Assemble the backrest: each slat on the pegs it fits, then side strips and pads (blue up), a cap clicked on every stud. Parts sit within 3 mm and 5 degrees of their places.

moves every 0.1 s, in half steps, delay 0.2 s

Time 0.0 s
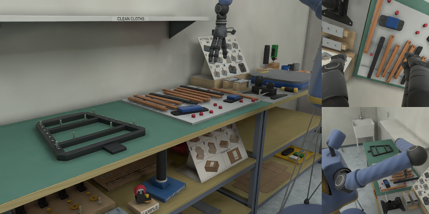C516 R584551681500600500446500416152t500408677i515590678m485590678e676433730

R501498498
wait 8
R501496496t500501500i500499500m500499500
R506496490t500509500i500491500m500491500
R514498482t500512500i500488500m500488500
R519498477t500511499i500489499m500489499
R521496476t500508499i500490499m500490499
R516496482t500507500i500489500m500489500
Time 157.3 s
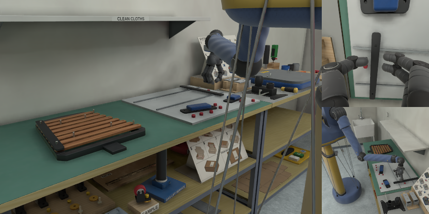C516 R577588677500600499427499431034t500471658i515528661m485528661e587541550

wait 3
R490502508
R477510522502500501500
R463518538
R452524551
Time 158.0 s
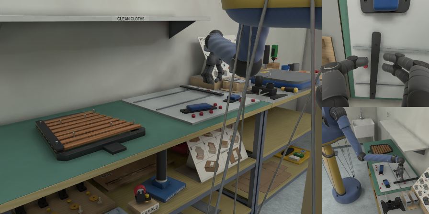C516 R575589679500600499427499431034t500471658i515528661m485528661e585540552

R452524553
R454524547
R465524537
R477524520
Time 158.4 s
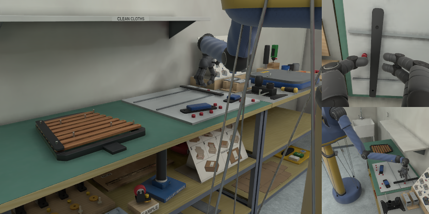C516 R566595689500600499427499431034t500471658i515528661m485528661e578535560

R490520508
R497514501
R503508497
hold
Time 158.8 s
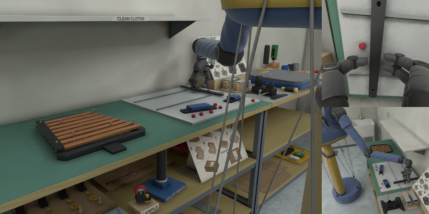C516 R560601695500600499427499431034t500471658i515528661m485528661e572531565

hold
hold
Rt500504500i500494499m500494499
hold
hold
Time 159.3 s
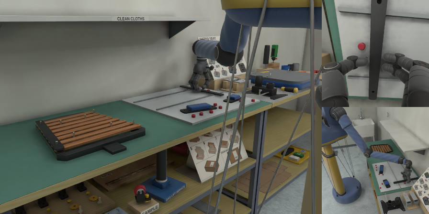C516 R560603695500600500427500431034t500471658i515528661m485528661e572532565

Rt500503500i500495500m500495500
Ri500495500m500495500
Rt500502500i500495500m500495500
Rt500499499i500500499m500500499
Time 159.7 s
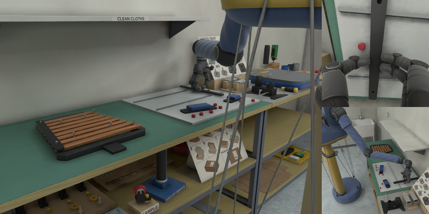C516 R560602695500600500427500431024t500475658i515522660m485522660e572532565

Rt500502498i500499498m500499498
Rt500504498i500498498m500498498
hold
R501494498t500504499i500496499m500496499
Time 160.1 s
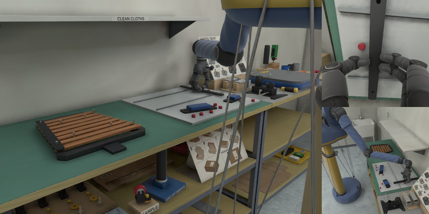C516 R561603695500600500427500431023t500475658i515520660m485520660e572532565

R501492498
hold
Rt500505498
hold
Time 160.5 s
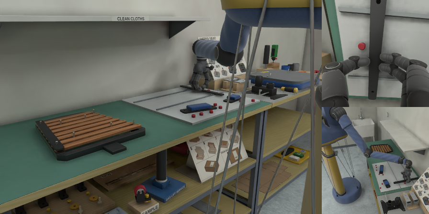C516 R560602695500600500427500431022t500475659i515520660m485520660e572532565

hold
R502480496
R500462496
R492448488
R483442475
R466454454
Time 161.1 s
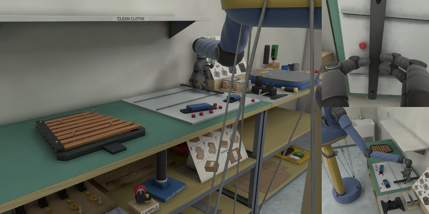C516 R560599694500600500427500431022t500475659i515520660m485520660e573532565

R451472435500498500500
R441488422
R438494419497496501500
R437500416497496501500
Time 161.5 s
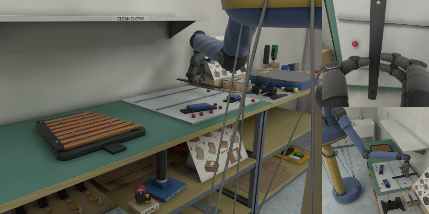C516 R553589685500600501428501431022t500475659i515520660m485520660e575537557

R435500417
R436500415499498502500e499520455
R437498416499496502500e500518458
R437498416
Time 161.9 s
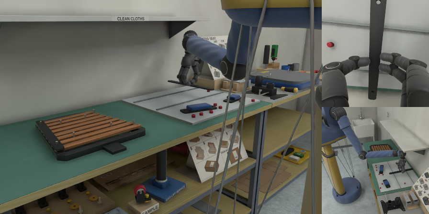C516 R539589668500600501429501429022t500475659i515520660m485520660e575544544

R436498415497498501500
R435498417497496501500
R437498418
R437498418500498500500e501510470
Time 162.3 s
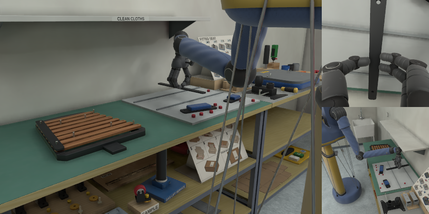C516 R525589649500600501431500428022t500475659i515520660m485520660e577548534

R437496418499498502500e502508472
R437498416499496502500
R437498416
R437496418497498501500
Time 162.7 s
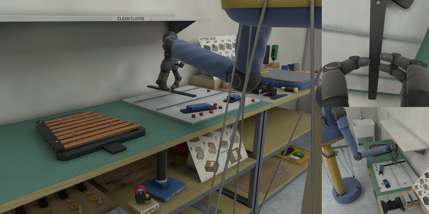C516 R510589632500600501432501427022t500475659i515520660m485520660e580551526

R437496418497498501500
R437498418499496502500e492506483
R437498418
R437496418499496502500
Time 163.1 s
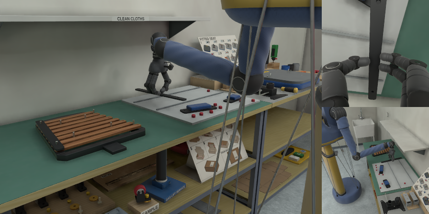C516 R496589614500600501434501425022t500475659i515520660m485520660e580552521

R437496418
R437496418497498501500
R437496418497496501500e481500493
R437496418e480500495
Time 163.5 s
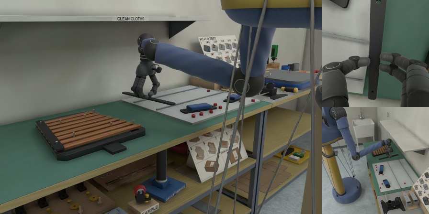C516 R482590596500600501436501423022t500475659i515520660m485520660e580553518

R438496419500498500500
R437496418500496500500
R437496418
R440496424498498504500
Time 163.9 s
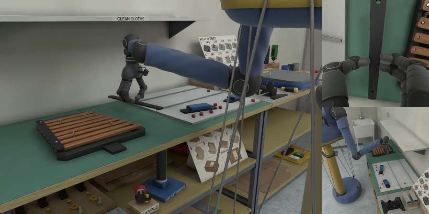C516 R468590577501600501437501422022t500475659i515520660m485520660e577553518

R448498432
R456500442499498502500e471500491
R466504454
R478508470
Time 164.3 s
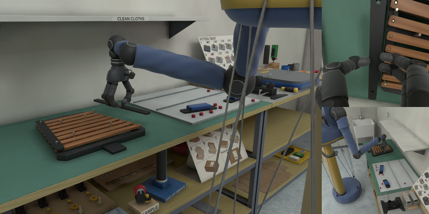C516 R453590559500600501439501421022t500475659i515520660m485520660e569553516

R490510480
hold
hold
R501496498500498500500
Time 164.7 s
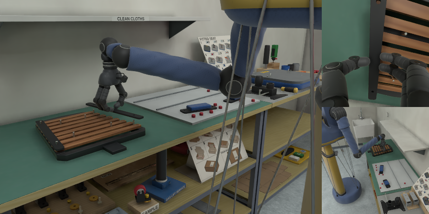C516 R449592554500600501439501421022t500475659i515520660m485520660e568553514

R501498498
R501498498500500500500
hold
hold
